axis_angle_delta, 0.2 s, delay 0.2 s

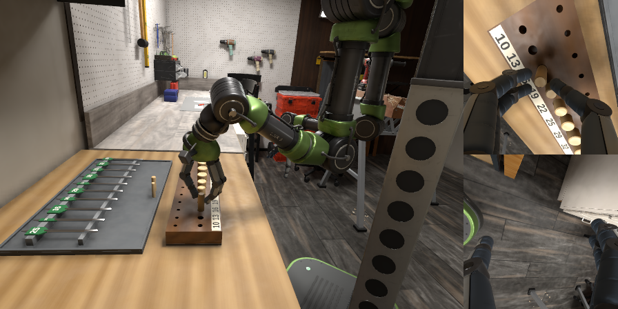R 416 -230 691, 37 -5 -93, 84 -41 36, 126, tips 0 -75 146, 12 74 147, -12 74 147. L 282 499 871, -7 1 -100, 98 17 -7, 23, tips 0 21 145, 12 -20 147, -12 -19 146. Base. Camera -89 927 1177, 53 -78 -34, -81 -58 6

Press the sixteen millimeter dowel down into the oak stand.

right position: 0.0 0.0 0.0; rotation: -0.93 -0.38 -0.02 0.1; index: 0.0 0.0 0.0; middle: 0.0 0.0 0.0
left position: -0.4 0.1 1.7; rotation: 0.09 -0.99 -0.10 5.2; gripper: 2.3; thumb: 0.0 0.0 0.0; index: 0.0 0.0 0.0; middle: 0.0 0.0 0.0
